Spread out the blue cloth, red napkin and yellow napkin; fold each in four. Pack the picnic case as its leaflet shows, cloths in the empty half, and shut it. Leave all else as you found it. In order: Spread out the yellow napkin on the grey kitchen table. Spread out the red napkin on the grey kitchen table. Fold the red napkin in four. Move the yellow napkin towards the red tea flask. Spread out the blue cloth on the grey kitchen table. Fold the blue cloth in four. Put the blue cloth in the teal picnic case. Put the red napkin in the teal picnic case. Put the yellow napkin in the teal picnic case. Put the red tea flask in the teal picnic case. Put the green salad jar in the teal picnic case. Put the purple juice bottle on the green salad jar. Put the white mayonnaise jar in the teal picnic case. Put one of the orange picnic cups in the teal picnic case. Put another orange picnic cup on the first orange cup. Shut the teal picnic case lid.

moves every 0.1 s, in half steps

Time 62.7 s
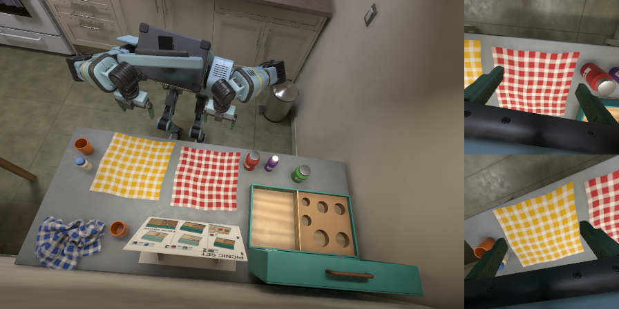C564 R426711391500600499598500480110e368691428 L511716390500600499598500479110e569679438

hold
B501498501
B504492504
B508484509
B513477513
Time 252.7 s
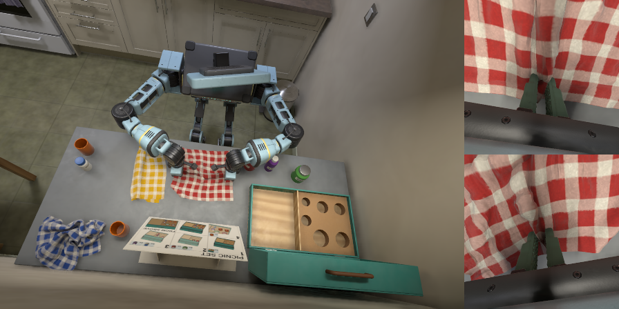C564 R470778352507600499496499400007e405730399 L528777350493600500503501600007e600724386

R500504498502500500493 L500508500502500500494
L502508500
R500504500500500500495
hold
hold
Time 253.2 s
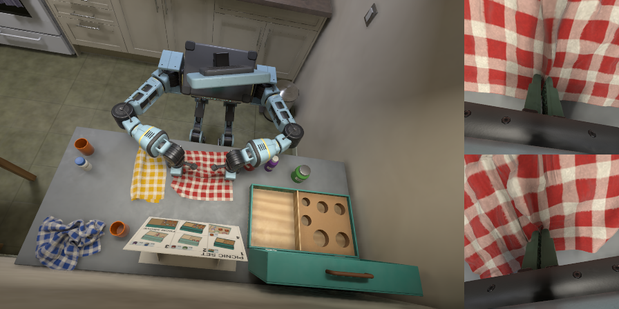C564 R470778352507600499496500400002e405730399 L528777350493600500503500600005e600724386

hold
hold
hold
hold
hold
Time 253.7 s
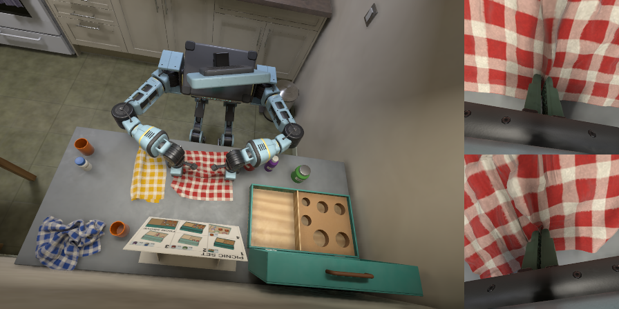C564 R470778352507600499496500400002e405730399 L528777350493600500503500600005e600724386

hold
hold
hold
hold
hold
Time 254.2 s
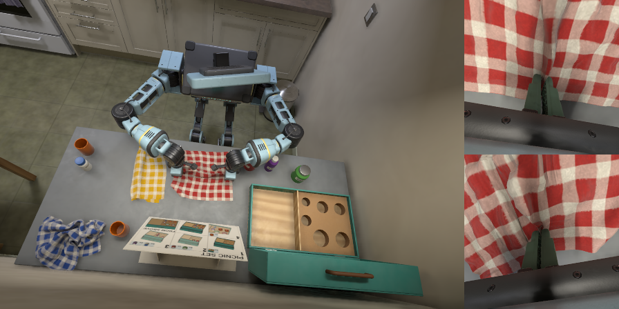C564 R470778352507600499496500400002e405730399 L528777350493600500503500600005e600724386

hold
hold
hold
hold
hold
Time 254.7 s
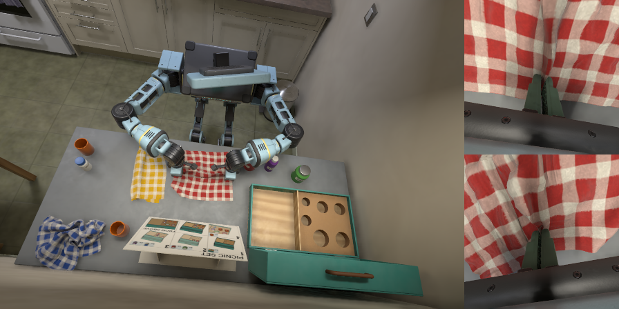C564 R470778352507600499496500400002e405730399 L528777350493600500503500600005e600724386

hold
hold
hold
hold
hold
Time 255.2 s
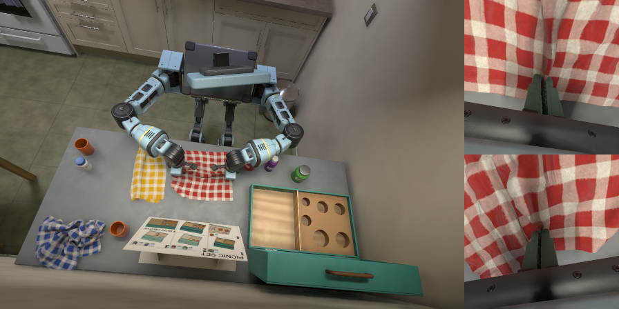C564 R470778352507600499496500400002e405730399 L528777350493600500503500600005e600724386

hold
hold
hold
hold
hold
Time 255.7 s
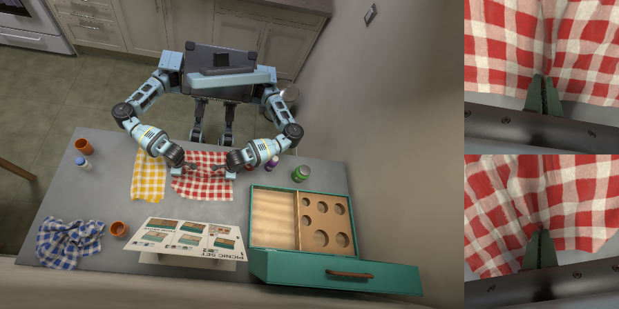C564 R470778352507600499496500400002e405730399 L528777350493600500503500600005e600724386

hold
hold
hold
hold
hold
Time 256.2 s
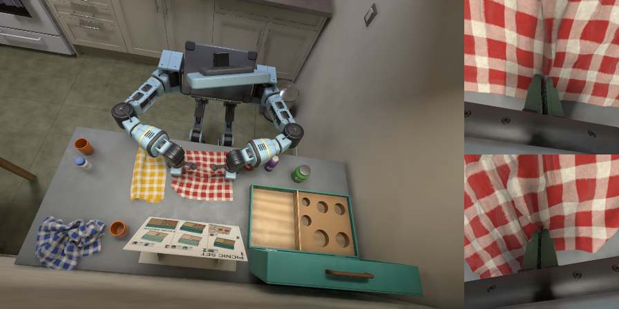C564 R470778352507600499496500400002e405730399 L528777350493600500503500600005e600724386

hold
hold
hold
hold
hold
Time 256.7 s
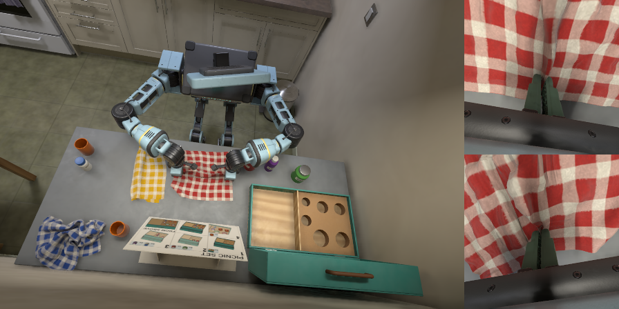C564 R470778352507600499496500400002e405730399 L528777350493600500503500600005e600724386

hold
hold
hold
hold
hold
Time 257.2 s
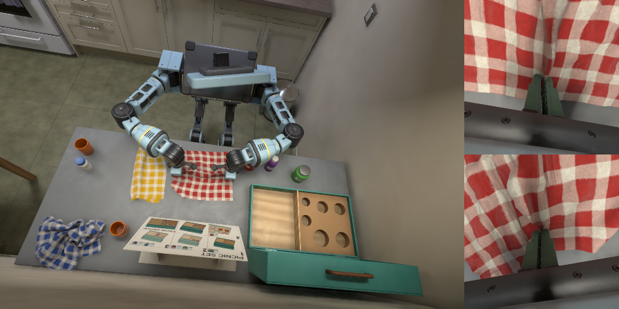C564 R470778352507600499496500400002e405730399 L528777350493600500503500600005e600724386

hold
hold
hold
hold
hold
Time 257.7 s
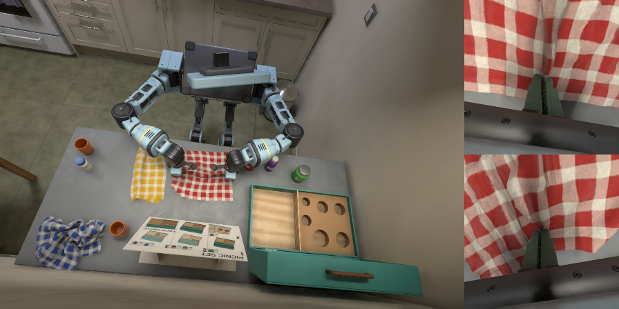C564 R470778352507600499496500400002e405730399 L528777350493600500503500600005e600724386

hold
hold
hold
hold
hold
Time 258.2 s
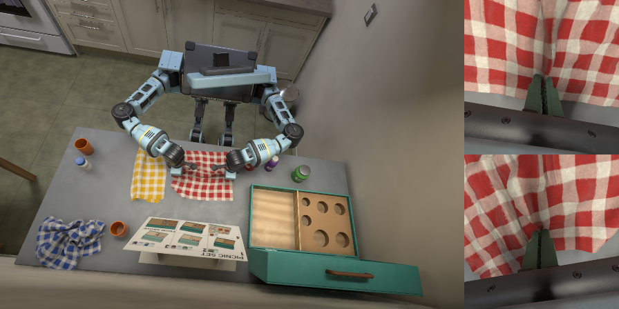C564 R470778352507600499496500400002e405730399 L528777350493600500503500600005e600724386

R500500500 L502502500
R498492500500500502500 L502494500
R498476498501500504500 L502480500500500498495
R498460500e506472499 L504462499499500496500
R496444501501500504500 L504446499499500494500
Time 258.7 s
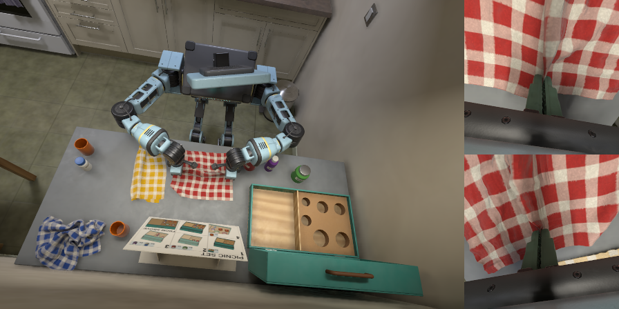C564 R470772352505600500496500400002e406727399 L529771350495600500503500600002e600722387

R494436499501500506500 L504434499499500494500
R496430499500500508500 L506428499501500494500
R496426501499500506500 L506426499501500494500
R496424501501500504500 L504424499
R496424501e515448505 L502424500
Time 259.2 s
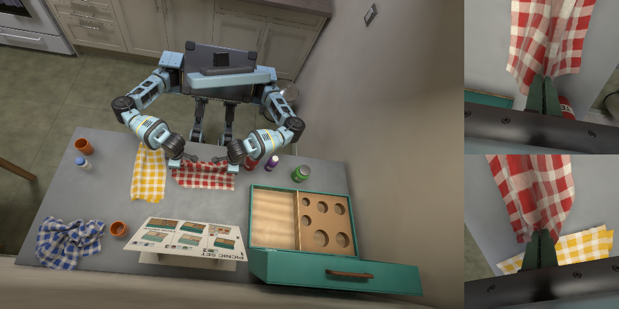C564 R468752352501600500496500400002e409717398 L530752350499600500503500600002e596712388

R500426498e514440510 L502426498500500498500
R501428496498498500500e518448507 L504430499
R506442487496494501500e523464502 L508442499498494498500
R513454473492488501500e531476494 L512452498494488499500
R522474457488480500500e535488489 L520472498487480498500
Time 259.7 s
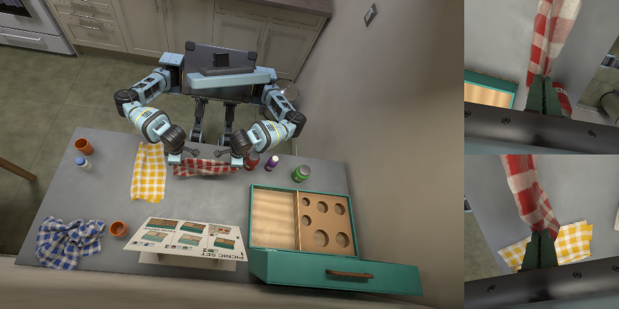C564 R470737348500600496503496400002e415706399 L531736350500600497497503600002e594704390

R530488445486476499500 L526486497486476499500
R533496439484474499500 L528496497483472497500
R535498438483472497500 L528498497483472497500e530488517
R537500440483472497500 L526498497485472497500e523486516
R537500440483472495500 L524500497485472495500
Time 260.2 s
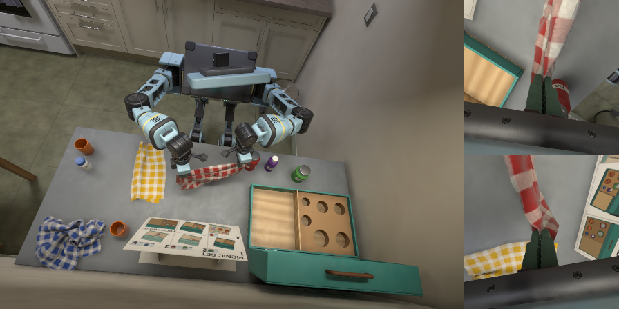C564 R480735332505598483527482405002e426706395 L539735349505598482472518594002e601701394

R539502440483472495500 L522500498484472493500
R541500439482472493500 L520500496484472493500
R544500441484472493500 L519500494484472493500
R544502443484472493500 L519500494486474492500
R544502445484474493500 L517500495486474492500
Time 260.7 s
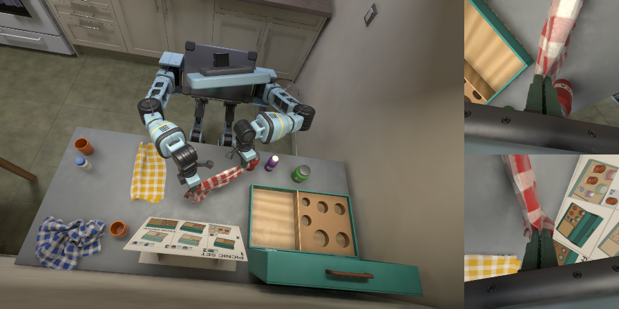C564 R491736316517595472549467419002e439708392 L544735348517594472452533581002e603698396

R541500447486476492500 L513500495488474492500
R537500456488478492500 L511500496490478492500
R530500466491484494500 L509500494493484493500
R518500476493490497500 L506500497495490495500
R512500486496494499500 L504500499497494496500
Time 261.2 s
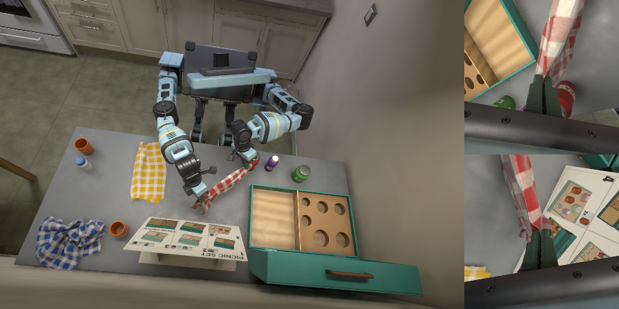C564 R499736307527591468559459430002e454710392 L546735347527591468442542570002e601697395

L502500500498496498500
L500500500
hold
hold
hold
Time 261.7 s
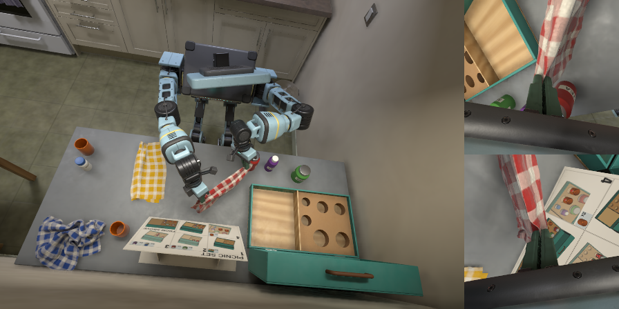C564 R500735307527591468559458431002e456710392 L546735347528590468441543569002e601696395

hold
hold
hold
hold
hold
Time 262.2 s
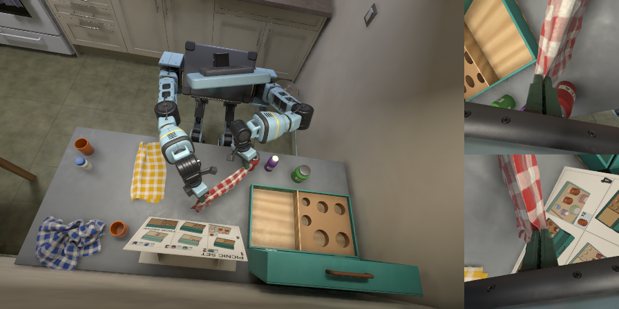C564 R500735307527591468559458431002e456710392 L546735347528590468441543569002e601696395

hold
hold
hold
hold
hold
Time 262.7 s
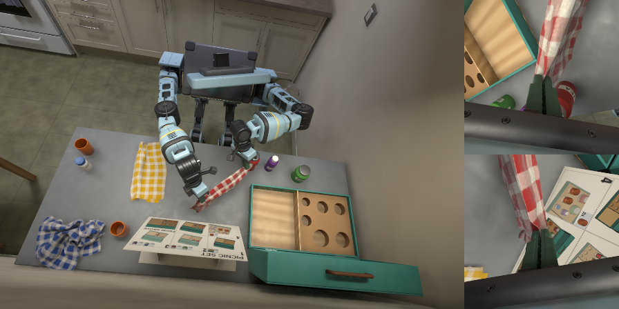C564 R500735307527591468559458431002e456710392 L546735347528590468441543569002e601696395

hold
R498504500 L498504502
R496510503 L497510505
R491520508 L492520510
R486528513 L487530515
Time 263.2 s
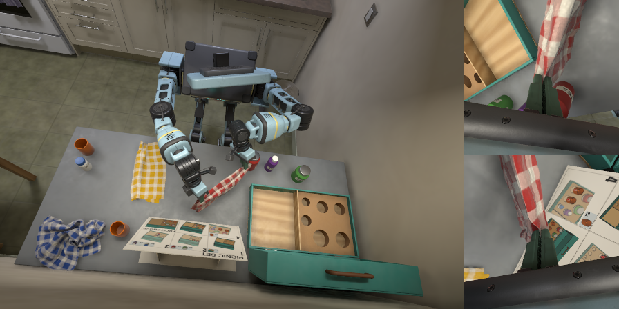C564 R499738308527591468559458431002e451711391 L545738348528590468441543569002e601697395

R481538518 L483538519e497508494
R480544522 L482542524e495506495
R478544524498498498500 L479542526
R477542527497498496500 L477540529498500498500
R475540527497500496500 L477538529497500496500
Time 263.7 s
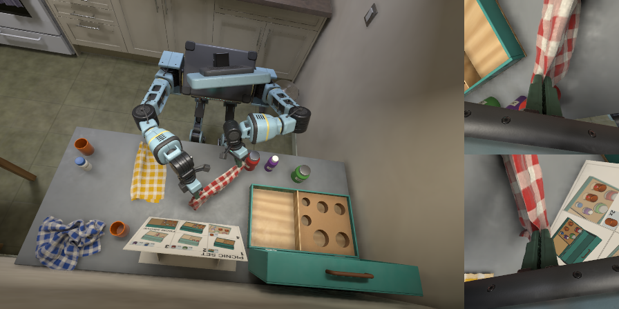C564 R493749314529590467559456432002e432718391 L539749355528590466442544568002e599700393

R475540527497500496500 L477538529497500496500
R475540527495500497500 L477540527497500496500
R475540527 L477540529497500496500
R475540529497500496500 L477538529495500497500
R475538529497500496500 L475536529495500497500
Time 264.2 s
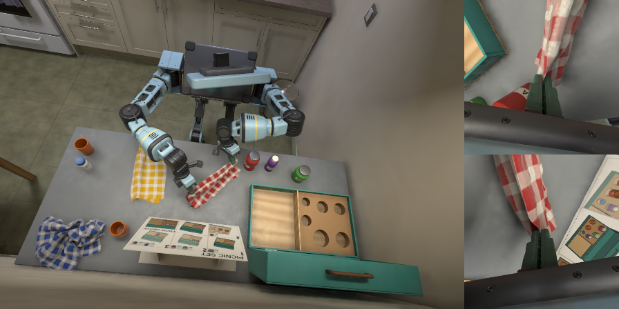C564 R487760322532588464557452433002e416725394 L533759362531587463443549566002e593702390

R473536530495500497500 L473536532497500496500
R471536530 L473534532497500496500
R471534532497500496500 L473532532e464506491
R471534532497500496500 L474532533497498496500e460504491
R471532532495500497500 L474532533497498496500e460506491
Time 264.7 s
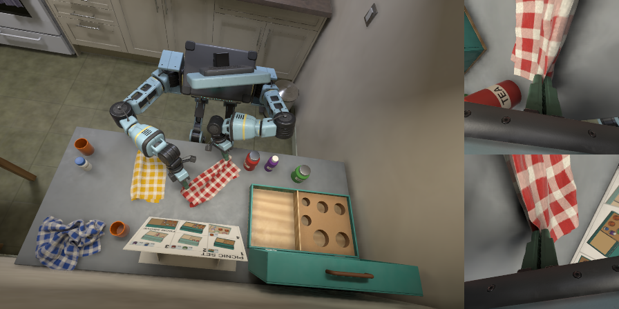C564 R479769330534586461556448435002e403730400 L526768370534585460444552565002e584704387

R471532530 L473532532497500496500
R475528527498500498500 L477528529498500498500
R480526522498500498500 L480524524498500498500
R485518515498500498500 L487516517
R491510508 L492510510500500498500
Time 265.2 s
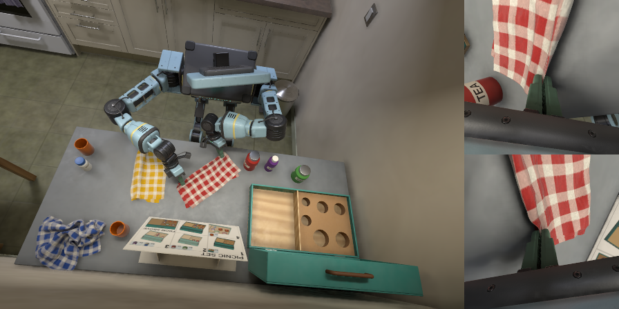C564 R474775336536584459555446436002e394734406 L521774376535584459445554564002e575707385

R495504505 L497504505
R498502500
hold
hold
R498500500500500500513 L500498502500500500513
